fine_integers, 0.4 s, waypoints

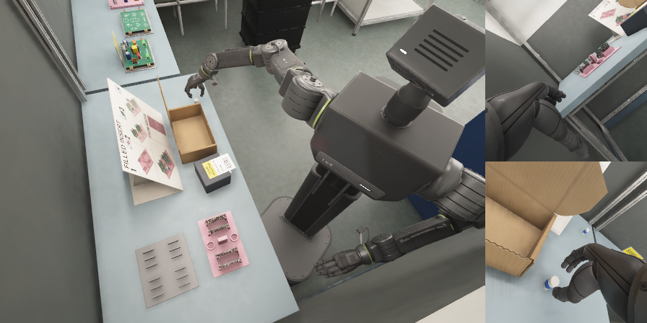R -8 -737 932, 1 1 -100, 71 -70 0, 36, tips 12 15 104, 20 63 105, 5 63 105, -8 34 56, -17 32 50. L 240 128 904, 38 -28 -88, -75 47 -47, 81, tips 13 10 103, 18 -89 104, 3 -90 105, -11 -90 102, -24 -88 86. Base. Camera 577 -49 1839, -43 -28 -86, -63 77 7
-796,-73704,93164,-28891,-12153,-165,3557,1243,1513,10445,1953,6331,10548,521,6328,10503,-832,3384,5582,-1747,3249,5014,23962,12848,90439,-13711,25173,-6459,8060,1267,1035,10330,1773,-8905,10425,333,-8955,10524,-1053,-9008,10211,-2363,-8794,8570,0,0,0

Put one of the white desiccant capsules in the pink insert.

-760,-73868,89416,-28978,-12100,8,3535,1253,1548,10456,1950,6327,10550,519,6342,10505,-841,3314,5541,-1799,3251,4998,23974,12908,90418,-13717,25170,-6471,8060,1265,1034,10330,1773,-8905,10425,333,-8955,10524,-1054,-9010,10210,-2365,-8793,8571,-2,2,0
